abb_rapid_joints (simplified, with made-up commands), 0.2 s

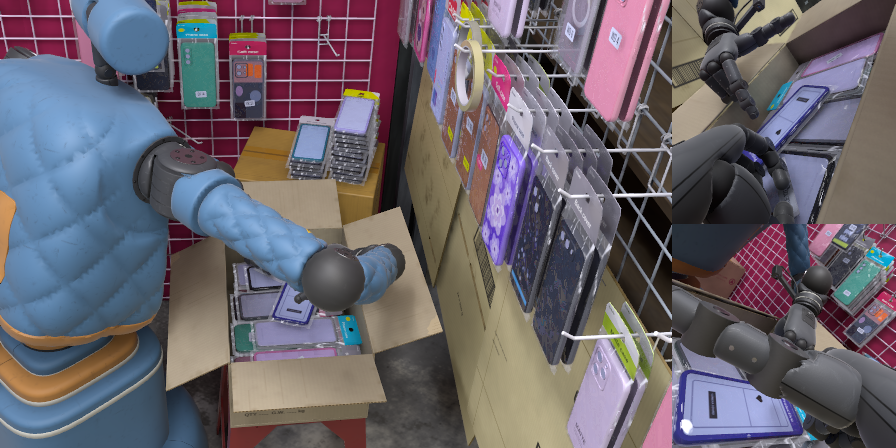R joints 98 91 -110 113 -38 48 80, 418 -336 602, 4 28 -96, 10 95 28, 44, tips 125 10 37, 29 101 125, 6 41 65, -13 37 59. L joints 67 5 -86 105 34 -57 21, 402 -178 558, 1 -13 -99, -23 97 -13, 2, tips 18 -33 107, 25 -60 108, 6 -44 70, -13 -41 62. Torso joints 93. Camera -500 -1155 1684, 61 52 -60, 68 -73 6
T_ROB_R: MoveAbsJ [98.2,91.0,-110.1,112.9,-38.2,48.1,79.7], v10, fine, tool0;
T_ROB_R: g_MoveTo 44.2;
T_ROB_R: Set_thumb [125.0,9.9,36.7];
T_ROB_R: Set_index [28.5,100.6,124.5];
T_ROB_R: Set_middle [5.6,40.5,64.8];
T_ROB_R: Set_ring [-13.0,37.3,59.1];
T_ROB_L: MoveAbsJ [67.5,5.0,-86.1,104.6,33.6,-57.0,20.9], v10, fine, tool0;
T_ROB_L: g_MoveTo 2.4;
T_ROB_L: Set_thumb [17.8,-32.8,106.7];
T_ROB_L: Set_index [25.1,-59.6,108.0];
T_ROB_L: Set_middle [5.6,-43.8,70.2];
T_ROB_L: Set_ring [-13.3,-40.8,61.8];
Set_torso [93.4];

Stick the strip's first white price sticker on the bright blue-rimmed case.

T_ROB_R: g_MoveTo 44.4;
T_ROB_R: Set_thumb [125.5,10.0,36.7];
T_ROB_R: Set_index [28.6,100.5,124.5];
T_ROB_R: Set_middle [5.6,40.6,64.7];
T_ROB_R: Set_ring [-13.0,37.4,59.0];
T_ROB_L: MoveAbsJ [67.4,5.1,-86.1,104.6,33.5,-56.9,20.9], v10, fine, tool0;
T_ROB_L: g_MoveTo 4.3;
T_ROB_L: Set_thumb [17.0,-31.6,107.1];
T_ROB_L: Set_index [25.1,-60.9,108.8];
T_ROB_L: Set_middle [5.6,-44.0,75.1];
T_ROB_L: Set_ring [-13.3,-40.2,65.9];
